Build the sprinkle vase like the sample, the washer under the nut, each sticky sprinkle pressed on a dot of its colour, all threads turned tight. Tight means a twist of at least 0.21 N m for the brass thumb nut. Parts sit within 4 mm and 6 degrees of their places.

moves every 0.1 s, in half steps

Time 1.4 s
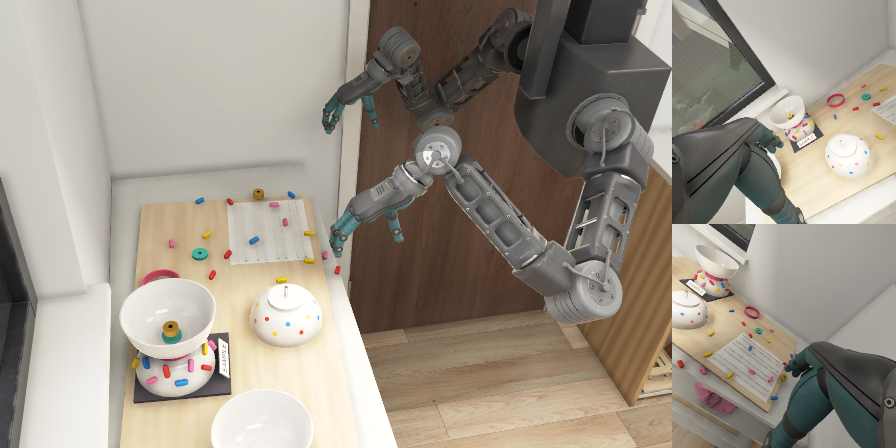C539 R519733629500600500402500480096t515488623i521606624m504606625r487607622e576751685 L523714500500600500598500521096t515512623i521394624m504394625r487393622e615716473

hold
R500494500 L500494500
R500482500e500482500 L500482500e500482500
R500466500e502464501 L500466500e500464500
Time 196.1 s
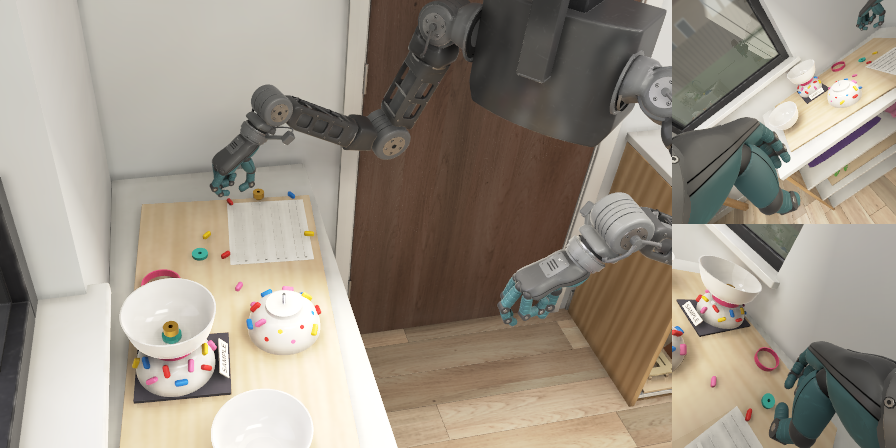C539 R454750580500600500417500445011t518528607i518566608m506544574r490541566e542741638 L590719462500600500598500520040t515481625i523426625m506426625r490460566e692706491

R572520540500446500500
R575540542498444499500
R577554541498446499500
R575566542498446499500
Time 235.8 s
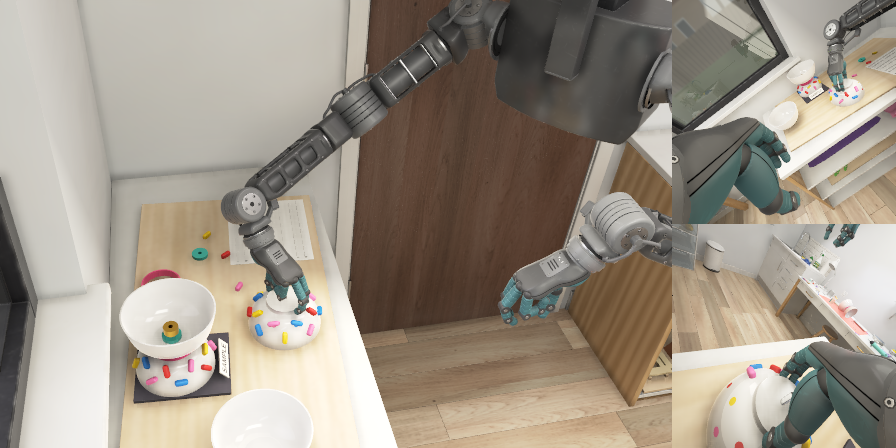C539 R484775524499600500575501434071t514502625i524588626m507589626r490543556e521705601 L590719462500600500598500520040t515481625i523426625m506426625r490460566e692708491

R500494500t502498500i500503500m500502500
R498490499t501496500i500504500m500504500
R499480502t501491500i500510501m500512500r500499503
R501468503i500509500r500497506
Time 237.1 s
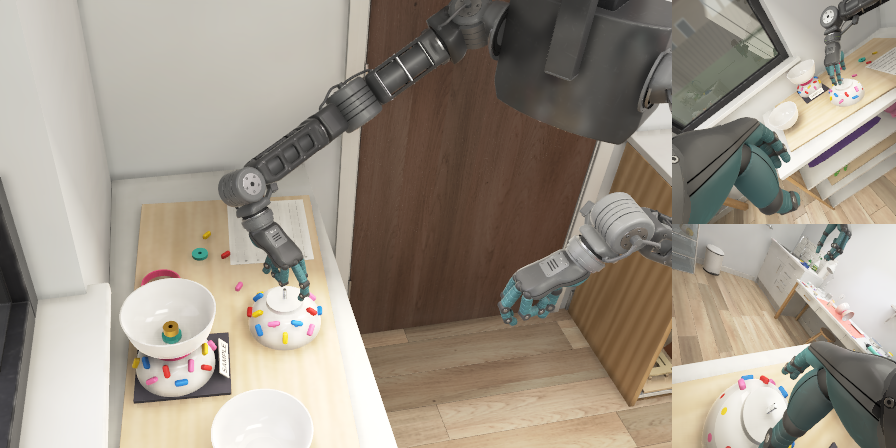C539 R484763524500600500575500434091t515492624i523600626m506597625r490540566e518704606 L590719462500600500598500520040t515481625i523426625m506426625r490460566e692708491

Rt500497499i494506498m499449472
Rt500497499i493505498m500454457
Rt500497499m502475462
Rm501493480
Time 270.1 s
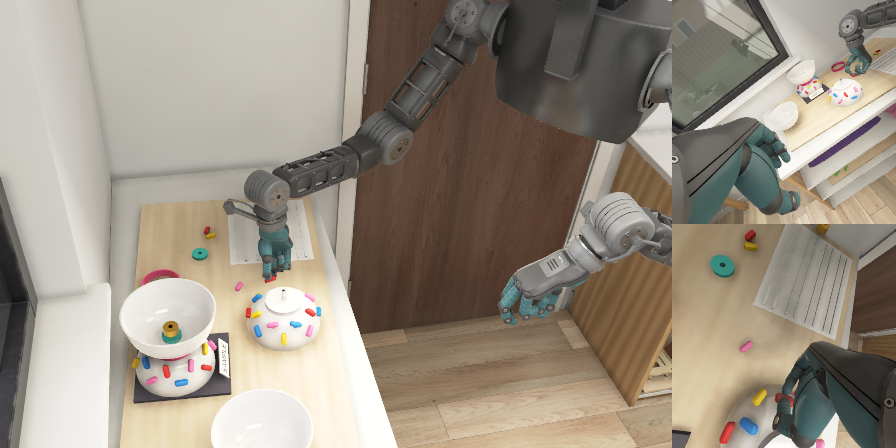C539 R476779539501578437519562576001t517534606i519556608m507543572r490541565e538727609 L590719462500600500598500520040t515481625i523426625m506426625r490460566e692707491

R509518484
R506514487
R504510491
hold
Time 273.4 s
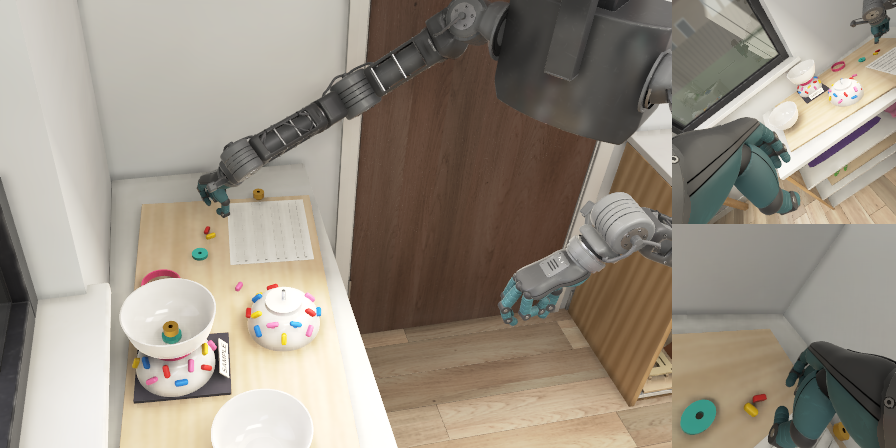C539 R437776598500600500433500574017t517524606i517569608m507543574r490541566e521717642 L590719462500600500598500520040t515481625i523426625m506426625r490460566e692708491

R500500500
hold
Rt501500500
Rt513507503i500507503m499500505r500499502
Rt536524501i500531509m498511531r500499516
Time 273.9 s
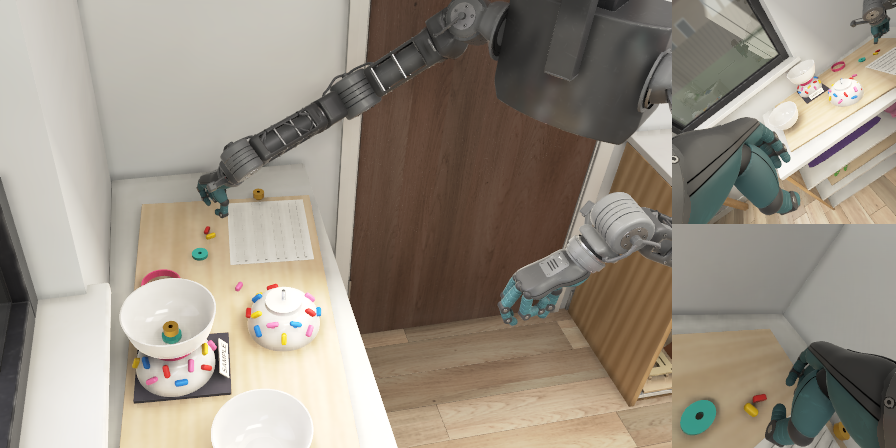C539 R437777598500600500433500575016t525528608i517574610m506543578r490540567e521717642 L590719462500600500598500520040t515481625i523426625m506426625r490460566e692708491

Rt547543490i502554502m497554550r497525547
Rt536555475i507560487m498597528r493577546
Rt506556466i508536485m500596493r493597516
Rt490540473i507515489m501556476r496574486
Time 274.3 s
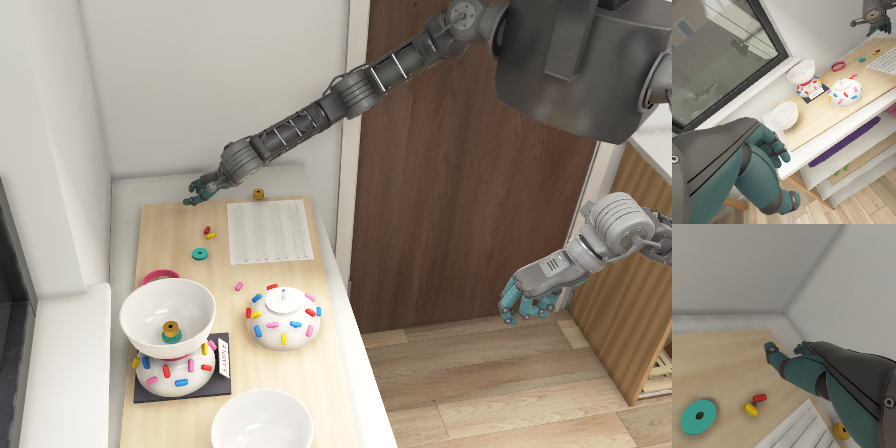C539 R437777598500600500433500575034t567591582i523637603m504644611r483624614e521717642 L590719462500600500598500520040t515481625i523426625m506426625r490460566e692708491

Rt488521484i504505495m501511492
Rt494504499i499492508m500493505r500510491
Rt498486510i492461524m499455520r501480512
Rt490470515i491431526m500412501r503433516
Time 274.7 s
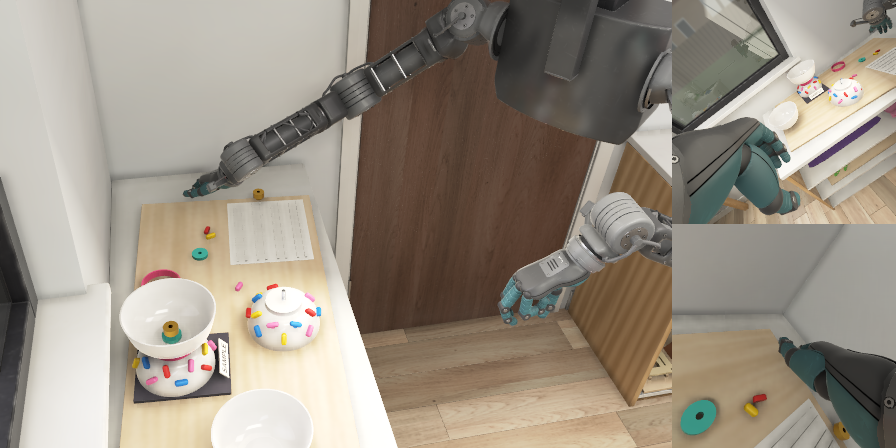C539 R437777598500600500433500575006t556595581i520615619m503619623r483627611e521717642 L590719462500600500598500520040t515481625i523426625m506426625r490460566e692708491

Rt478458509i495424513m502410464r506406483
Rt469457497i499451501m503445454r506428450
Ri501474496
Ri500492498
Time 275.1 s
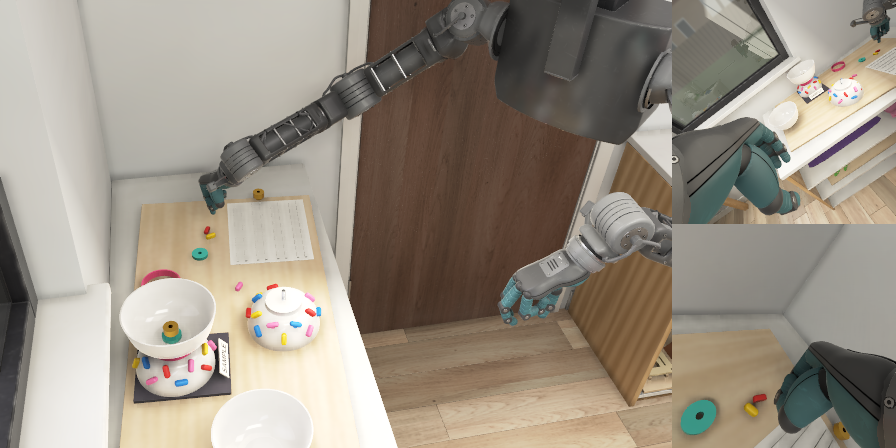C539 R437777598500600500433500575000t526549582i517552626m506544580r490540570e521717642 L590719462500600500598500520040t515481625i523426625m506426625r490460566e692708491

Ri501495499m500499494r501500494
R499504502t498498499i501496499m500500495
R496522509t498498499i500497499
R493542514
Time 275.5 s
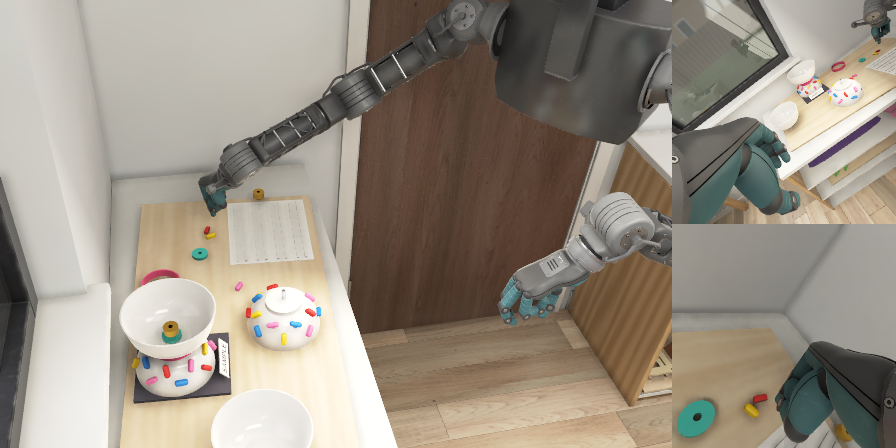C539 R436780599500600500433500575000t522545581i517548625m506544575r490540567e521717641 L590719462500600500598500520040t515481625i523426625m506426625r490460566e692708491

R495552511
R498550503
R500538500
R501524498
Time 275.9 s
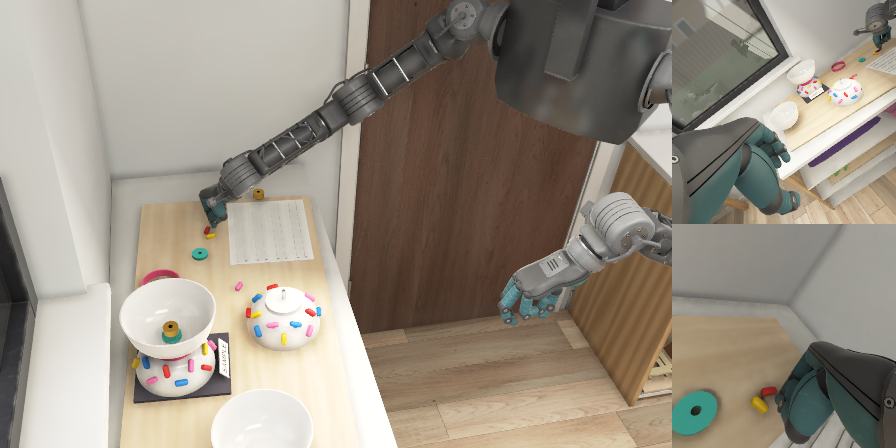C539 R436789600500600500433500575000t522545580i517547624m506544575r491540567e522719638 L590719462500600500598500520040t515481625i523426625m506426625r490460566e692708491

R500512500
hold
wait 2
R502502501
R501504503
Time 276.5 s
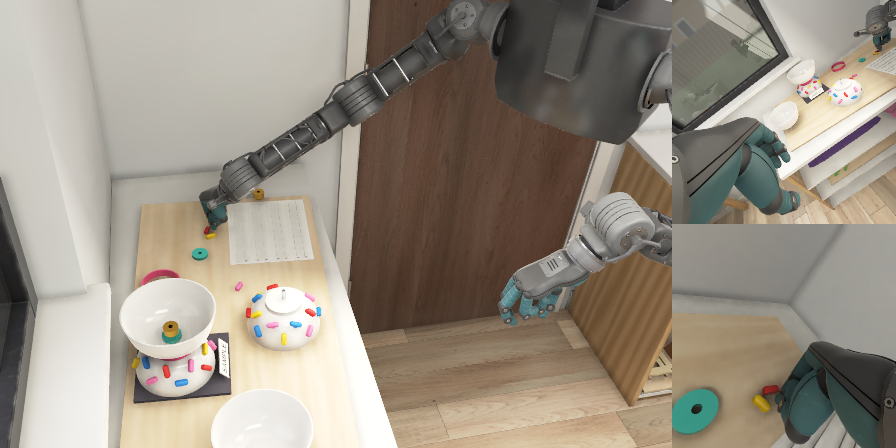C539 R436790600500600500433500575000t522545580i517547624m506544575r491540567e522719638 L590719462500600500598500520040t515481625i523426625m506426625r490460566e692708491

R499506502
R493504500
R489500498
R488498496
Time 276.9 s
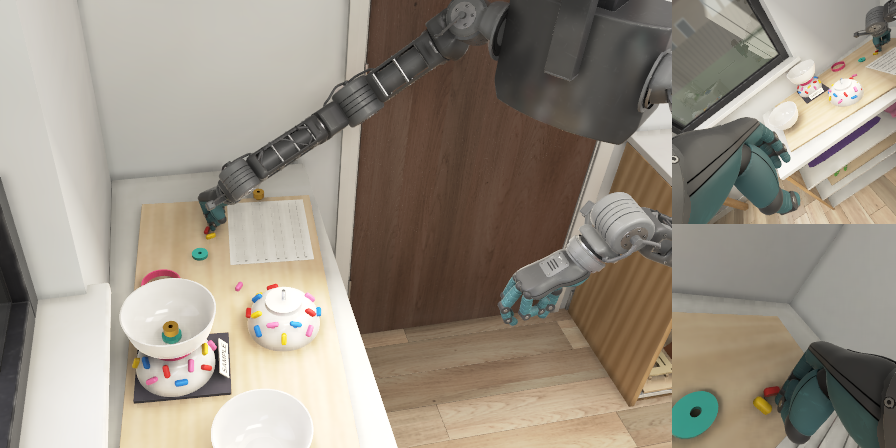C539 R435791601500600500433500575000t522545580i517547624m506544575r491540567e522719636 L590719462500600500598500520040t515481625i523426625m506426625r490460566e692708491

R489500498
R489500498
R488500499
R487498498
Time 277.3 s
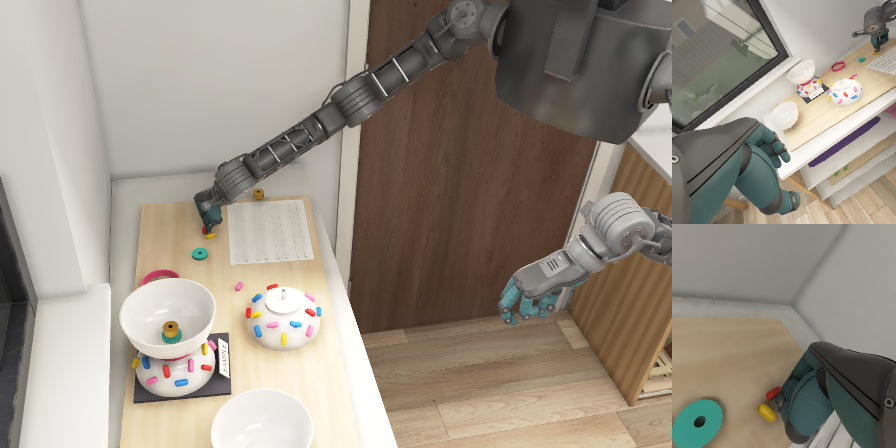C539 R433791600500600500433500575000t522545580i517547624m506544575r491540567e521718633 L590719462500600500598500520040t515481625i523426625m506426625r490460566e692708491

R488500499
R489500498
R494500498
hold
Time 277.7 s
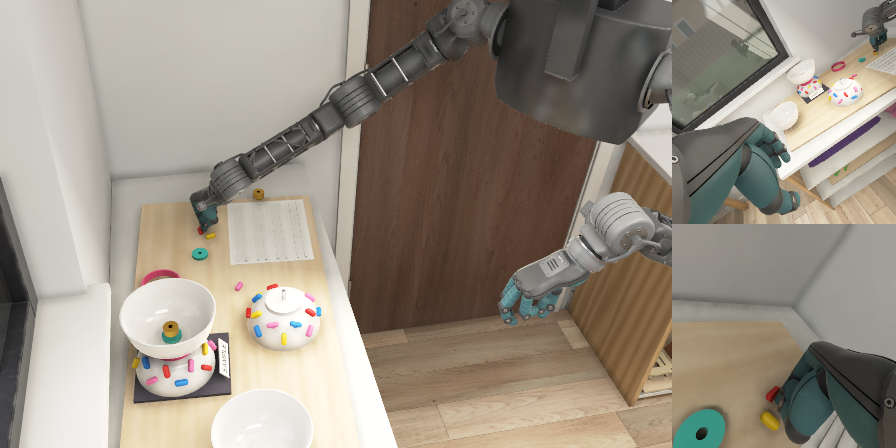C539 R430791600500600500433500575000t522545580i517547624m506544575r491540567e520716631 L590719462500600500598500520040t515481625i523426625m506426625r490460566e692708491

hold
R504494501
R506486502
R502470501
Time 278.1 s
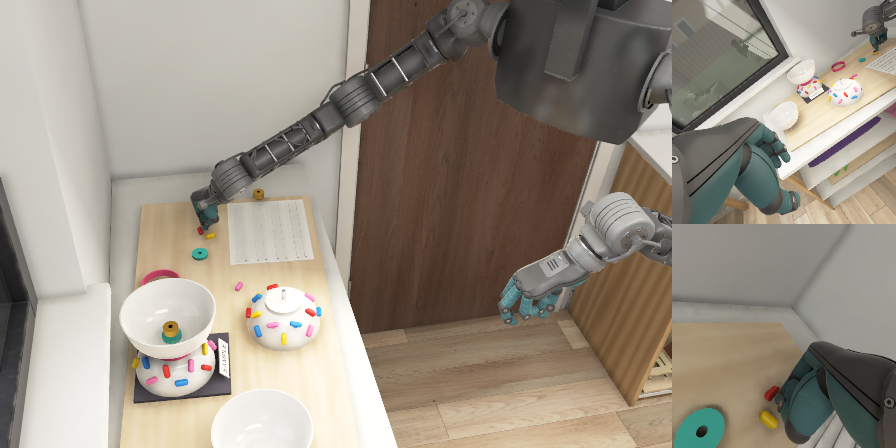C539 R431789600500600500433500574000t522545580i517547624m506544575r491540567e520717632 L590719462500600500598500520040t515481625i523426625m506426625r490460566e692708491

R494452501
R493442500
R497446501e490486525
R502468501
